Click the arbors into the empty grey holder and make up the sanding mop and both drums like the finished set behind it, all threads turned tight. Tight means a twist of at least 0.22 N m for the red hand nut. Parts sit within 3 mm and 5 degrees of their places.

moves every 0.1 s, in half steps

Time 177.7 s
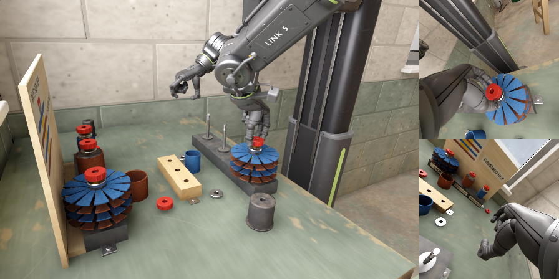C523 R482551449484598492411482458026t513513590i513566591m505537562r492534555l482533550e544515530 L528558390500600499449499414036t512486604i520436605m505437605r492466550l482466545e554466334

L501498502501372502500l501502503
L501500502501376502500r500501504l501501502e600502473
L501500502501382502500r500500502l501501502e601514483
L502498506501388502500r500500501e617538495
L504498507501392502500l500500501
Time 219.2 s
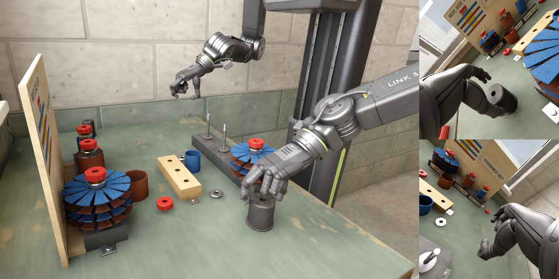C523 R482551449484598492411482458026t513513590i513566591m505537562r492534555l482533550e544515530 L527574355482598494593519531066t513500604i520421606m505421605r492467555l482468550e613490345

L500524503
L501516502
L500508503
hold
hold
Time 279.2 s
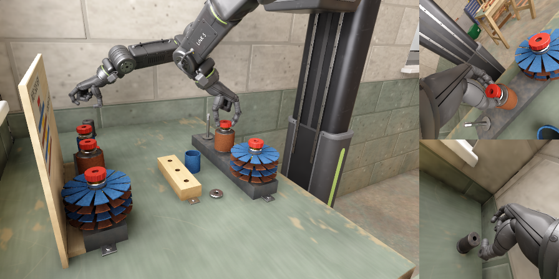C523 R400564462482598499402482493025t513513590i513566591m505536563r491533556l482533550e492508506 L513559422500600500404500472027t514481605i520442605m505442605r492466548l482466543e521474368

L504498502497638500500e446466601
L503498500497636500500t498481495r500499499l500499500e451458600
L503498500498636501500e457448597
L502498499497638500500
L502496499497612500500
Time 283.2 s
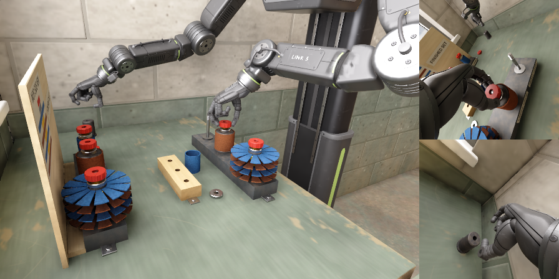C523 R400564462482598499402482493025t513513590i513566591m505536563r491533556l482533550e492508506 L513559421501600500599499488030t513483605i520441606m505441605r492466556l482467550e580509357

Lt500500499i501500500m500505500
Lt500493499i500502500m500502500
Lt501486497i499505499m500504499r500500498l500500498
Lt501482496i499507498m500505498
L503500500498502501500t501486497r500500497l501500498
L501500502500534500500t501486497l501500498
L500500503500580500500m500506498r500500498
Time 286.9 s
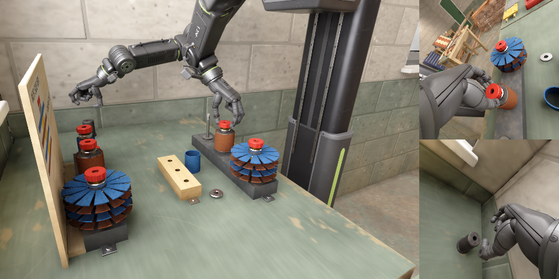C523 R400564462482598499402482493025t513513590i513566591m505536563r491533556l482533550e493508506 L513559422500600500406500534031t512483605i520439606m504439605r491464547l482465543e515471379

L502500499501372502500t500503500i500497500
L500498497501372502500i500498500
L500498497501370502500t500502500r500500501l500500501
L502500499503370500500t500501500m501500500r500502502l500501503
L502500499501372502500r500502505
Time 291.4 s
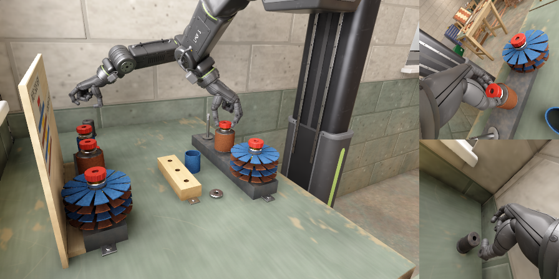C523 R400564462482598499402482493025t513513590i513566591m505536563r491533556l482533550e493508506 L513559422500600501401500517026t515481605i519441606m505443605r492465547l482465543e518473373

L504498499497630500500t496481495r499499500e456460593
L502498496498630501500e462454588
L500498494497630500500e471456577
L499498493497610500500t493482495i500513497m500504499
L499498496497568500500t490483495
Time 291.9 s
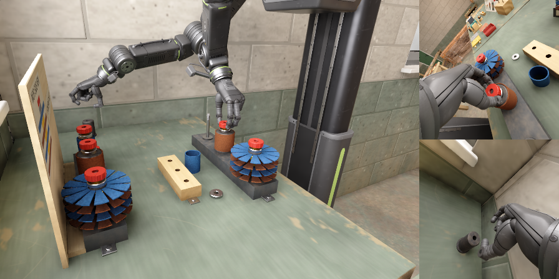C523 R400564462482598499402482493025t513513590i513566591m505536563r491533556l482533550e492508506 L513559421500600500454500589026t518480605i520441606m504442605r491464547l482465543e511465391

L502498499500530500500
Lt489483494i499510497m501507497
hold
L506498500500502500500
L504498502500482500500t493490498i500505499m501504499
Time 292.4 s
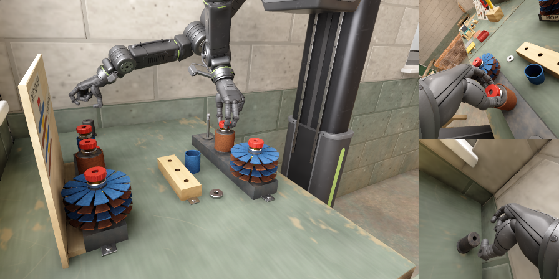C523 R400564462482598499402482493025t513513590i513566591m505536563r491533556l482533550e493508506 L513559421500600500460500592026t517480604i520442605m504442605r491464547l482465543e510464393

L505498503500440500500t500499500i500501500m500501500e506510476
L505498503501400502500t501500500i500499500m500499500
L505498503501380502500t502501500i499499500m499499500e526538428
L503498500500374500500t501502500i499499500m499498500e538550412
L503500497502372499500t501503500i499499500m500498500e538538415
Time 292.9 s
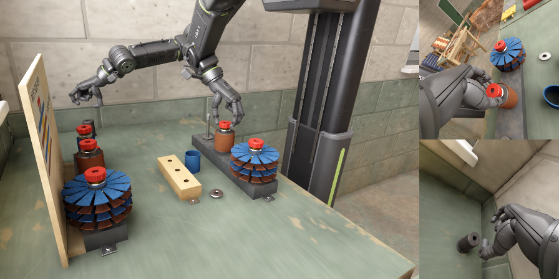C523 R400564462482598499402482493025t513513590i513566591m505536563r491533556l482533550e493508506 L513559422500600500407500536032t518483605i520439606m504439605r491464547l482465543e514470382

L503500497502372499500t501504500i499498500m500498500
L502500499500372500500e544510413
L500500500500372500500t498501500m501499500r500501503l500501501e558524408
L500500500501372502500t496500500m501499500l500502504
L502500499501372502500t495499500r500502506l500501503
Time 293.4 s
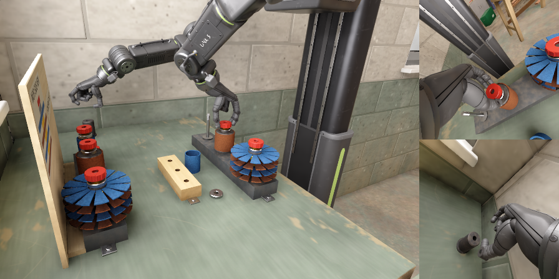C523 R400564462482598499402482493025t513513590i513566591m505536563r491533556l482533550e493508506 L513559422500600499413500450036t517486605i520437606m505437605r491465549l482466544e525475362

L503498497501372502500l501502503
L502498499501372502500r500500503l501501504e567494425
L502500499500374503500t499500500r500500502
L503500500501378502500r500500502e561498445
L505498503503382500500e598546451
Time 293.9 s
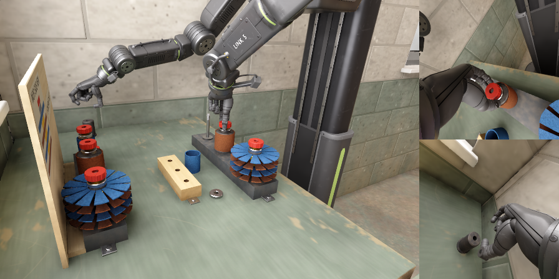C523 R400564462482598499402482493025t513513590i513566591m505536563r491533556l482533550e493508506 L512560421501600498503498400036t513485605i520437606m505437605r491466555l482468550e539474346

L507496505504382502500
L505498503503378503500
L503498500500374506500
L500498497498370504500
L499498496498378504500
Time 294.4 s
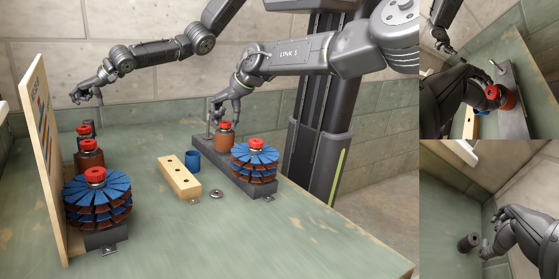C523 R401564462482598499402482493025t513513590i513566591m505536563r491533556l482533550e492508506 L513559422502600500583498444036t513485605i520437606m505437605r491466555l482468550e569497346

L499498496498416504500
L500498500
hold
hold
hold
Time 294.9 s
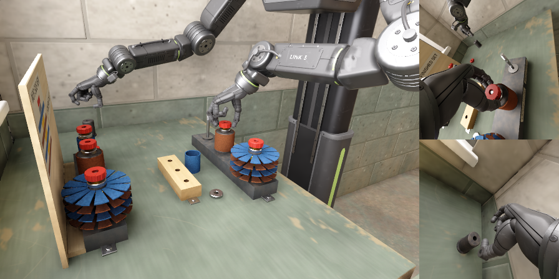C523 R400564462482598499402482493025t513513590i513566591m505536563r491533556l482533550e492508506 L513559421501600500595499468036t513485605i520437606m505437605r491466555l482468550e578505352

Lt500496500i500505500m500503500
Lt500494500i500506500m500505500
Li500507500
Lt500500499i500502500m500505500
Lt500497499i500503499m500501500
Lt501484497i499509498m500506498r500500499l500499499
Lt502473492i499514496m500510496r500500497l500500498
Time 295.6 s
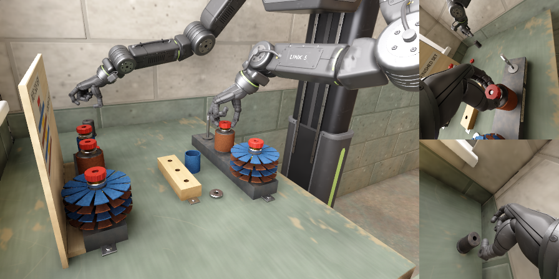C523 R400564462482598499402482493025t513513590i513566591m505536563r491533556l482533550e492508506 L513559422500600500595500467028t513483605i520442606m505442605r491466555l482467549e578505352

Lt503467488i498517495m500514494l501500498
L503498500500502500500i498517494l501500498
L501498502500512500500t504468488i497518494m499514494r500500498l501499498
L501498502500522500500t503477493i498514496m499510496r500500498
L501498502500528500500t503476492m500510496r500500498l500500498
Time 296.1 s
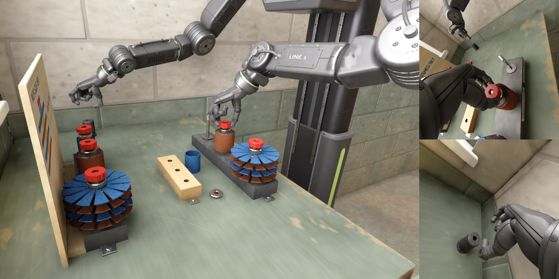C523 R400564462482598499402482493025t513513590i513566591m505536563r491533556l482533550e492508506 L513559421500600500592500460026t513481605i520442606m504443605r491466551l483467546e577504351

L501498502500530500500t503472490i498516495m501511496r500500498l500500498
L501498502500530500500t502469488i498518494m500512495r500500498
L503498503501532502500t501468487m500512495r500499498l500499498e473472478
L503498503501532502500t499468488r500499498
L503498503500532500500i498519494
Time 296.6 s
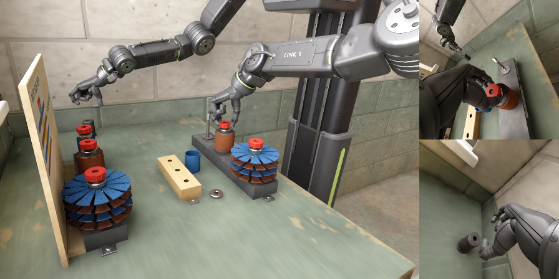C523 R400564462482598499402482493025t513513590i513566591m505536563r491533556l482533550e492508506 L513559421500600500581500441025t517481604i521442606m504444604r492465549l482466544e572499347

L503498503500532500500
L503498503500532500500t496469488r500499499l500499499
L503498503500532500500
L504498505500530500500t492469488
L504498505500522500500
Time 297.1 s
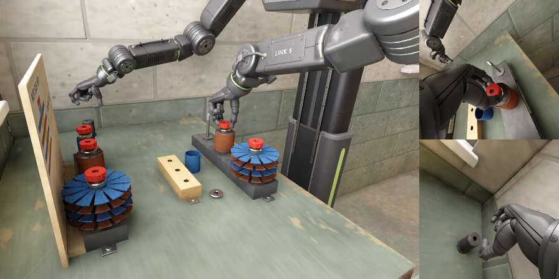C523 R400564462482598499402482493025t513513590i513566591m505536563r491533556l482533550e492508506 L512559421500600500566500425024t521480604i521442606m504445604r492464547l482465542e566493343

Lt490469488m501510496
hold
Lt488469487r500499500
hold
Ri500500501
Rt501498504i500503505m500500504 Lt487469487
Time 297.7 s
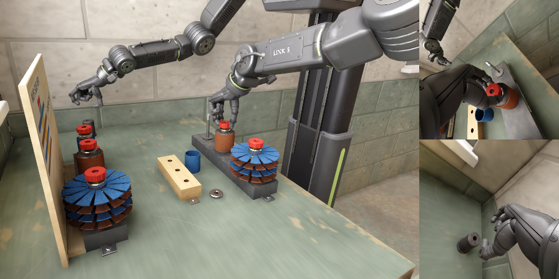C523 R400564462482598499402482493025t513513590i513566591m505536563r491533556l482533550e493508506 L512559421500600500562500422024t520480604i521442606m504445604r492464547l482465542e564492343

Rt501492511i502511512m499504520
Rt502484513i504518512m499524536
Rt500480508i504516507m500544536 Lt487469487
Rt501485503i505511501m501549521
Rt499493500m501530506
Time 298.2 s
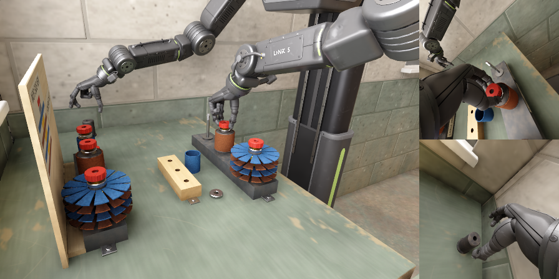C523 R400564462482598499402482493076t514493604i518587605m505575605r491533556l482533550e492508506 L512559421500600500563500422024t517480605i521442606m504445605r492464547l482465542e565492343

Rt499497500m501515500
hold
hold
hold
R501502502t499503501i500493501m500497500
R501504502t499508501i500487501m500491500
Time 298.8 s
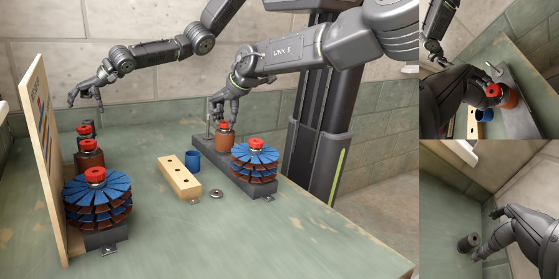C523 R400564462482598499402482493080t513490603i520589604m506590605r491533556l482533550e492508506 L512559421500600500563500422025t516480605i521442606m504444605r492464547l482465542e565492343

R501506502t499513501i500485501m500488500
R503506503t500513500i500495500m500488500
R503508503t500509500i500495500m500494500
R503508503t500503500i500496500r500500499l500500499
R501506502t500502500i500498500m500498500r500501500l501500500
